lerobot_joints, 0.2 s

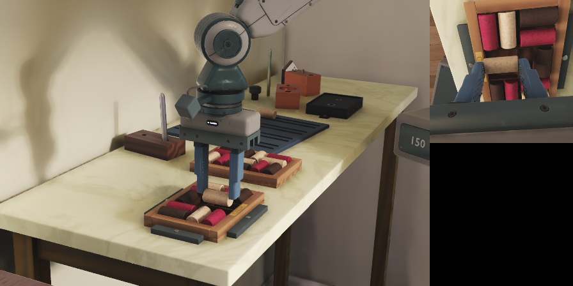R joints -14 52 -30 81 29 55 -51, 664 -46 873, 0 0 -100, 47 -88 0, 43. Torso joints 512. Base. Camera 1238 738 1248, -56 -77 -30, -81 58 2
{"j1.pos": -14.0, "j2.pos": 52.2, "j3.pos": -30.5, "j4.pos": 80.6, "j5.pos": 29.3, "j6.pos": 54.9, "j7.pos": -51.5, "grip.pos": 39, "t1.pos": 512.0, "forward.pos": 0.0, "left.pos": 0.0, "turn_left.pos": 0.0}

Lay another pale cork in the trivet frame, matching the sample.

{"j1.pos": -14.0, "j2.pos": 52.5, "j3.pos": -30.4, "j4.pos": 80.3, "j5.pos": 29.4, "j6.pos": 55.0, "j7.pos": -51.3, "grip.pos": 33, "t1.pos": 512.0, "forward.pos": 0.0, "left.pos": 0.0, "turn_left.pos": 0.0}
